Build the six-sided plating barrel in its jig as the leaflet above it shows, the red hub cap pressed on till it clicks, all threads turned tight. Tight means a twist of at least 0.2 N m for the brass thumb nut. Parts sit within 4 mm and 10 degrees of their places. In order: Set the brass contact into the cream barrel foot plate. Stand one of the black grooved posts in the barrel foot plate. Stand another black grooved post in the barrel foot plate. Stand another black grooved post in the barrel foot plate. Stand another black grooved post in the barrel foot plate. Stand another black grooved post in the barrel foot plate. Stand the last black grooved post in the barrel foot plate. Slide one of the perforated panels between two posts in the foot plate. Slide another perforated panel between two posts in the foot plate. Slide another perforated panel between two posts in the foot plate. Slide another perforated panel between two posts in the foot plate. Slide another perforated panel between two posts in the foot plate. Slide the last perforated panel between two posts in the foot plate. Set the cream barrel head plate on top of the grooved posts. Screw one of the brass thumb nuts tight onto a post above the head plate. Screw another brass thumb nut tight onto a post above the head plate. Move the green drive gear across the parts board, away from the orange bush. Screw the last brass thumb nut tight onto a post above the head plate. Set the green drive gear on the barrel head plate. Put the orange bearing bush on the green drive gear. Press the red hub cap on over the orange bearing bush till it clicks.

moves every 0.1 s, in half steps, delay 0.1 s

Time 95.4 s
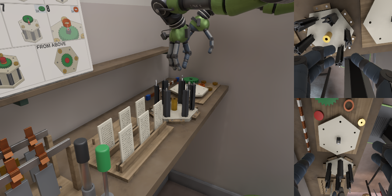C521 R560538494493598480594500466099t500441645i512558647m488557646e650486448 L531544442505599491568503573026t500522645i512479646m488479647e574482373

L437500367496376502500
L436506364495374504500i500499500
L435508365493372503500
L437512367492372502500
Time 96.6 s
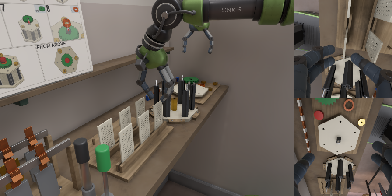C521 R559537493493598480594500466099t500441645i512558647m488557646e650486448 L507555392514599502414511550027t500522645i512478646m488478647e595486352

L503500499499500502500
hold
hold
L501520498t500497500i500504500m500505499
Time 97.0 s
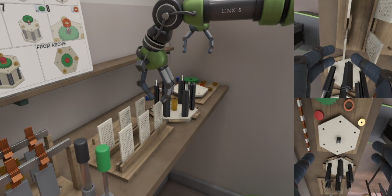C521 R559537493493598480594500466099t500441645i512558647m488557646e650486448 L507555392514599502414511550027t500522645i512478646m488478647e595486352

L501538498501500503500t500496500m500506499
L501544498i500504501m500506500
L501532498t500496500i500504500m500505500
L501516498t500496500i500505500m500504500
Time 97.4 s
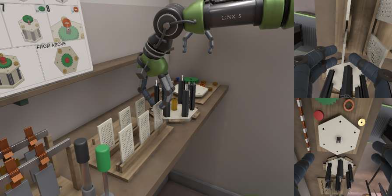C521 R559537493493598480594500466099t500441645i512558647m488557646e650486448 L507562392513599502414510550017t500518645i512482647m488485647e594486352

L502506497t500496501i500506500m500505500
Lt500496500i500505500m500505500
Lt500496500i500505500m500505500
Lt500495500i500506500m500505500
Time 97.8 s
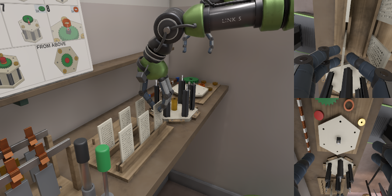C521 R559537493493598480594500466099t500441645i512558647m488557646e650486448 L507563392513599502414510550008t500514645i512488647m488489647e594486352

Lt500495500i500505500m500505500
Lt500495500i500506500m500505500
Lt500499499i500501499m500501499
Lt500496498i500503498m500503498
L503496499t500493496i500505497m500506497
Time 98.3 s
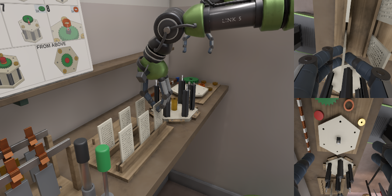C521 R559537493493598480594500466099t500441645i512558647m488557646e650486448 L507562392513599502414510550001t500510646i512492647m488493647e594486352

L503476499t500492496i500506497m500507497
L502454501
L500434500
L502422501500504500500
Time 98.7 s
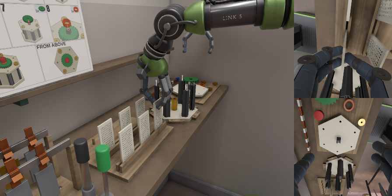C521 R559537493493598480594500466099t500441645i512558647m488557646e650486448 L507558392512599502414510550000t500509645i512493646m488493646e596486352

L508412510500526500500
L518406523500554500500
L537406551500586500500
L553412578503608499500
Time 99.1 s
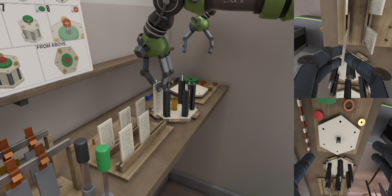C521 R559537493493598480594500466099t500441645i512558647m488557646e650486448 L508545393512599500421510561000t500509645i512493646m488493646e596486352

L570426600503620499500
L578438612503626499500
L584448618501626498500
L583454620502624497500
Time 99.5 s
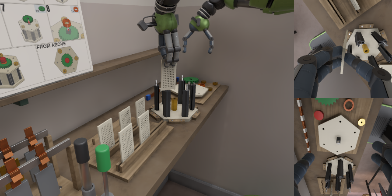C521 R559537493493598480594500466099t500441645i512558647m488557646e650486448 L520530411509599492486509599000t500509645i512493646m488493646e590486355

L584464618502624497500
L580480613502624497500
L570514595502622497500
L555544574502612497500
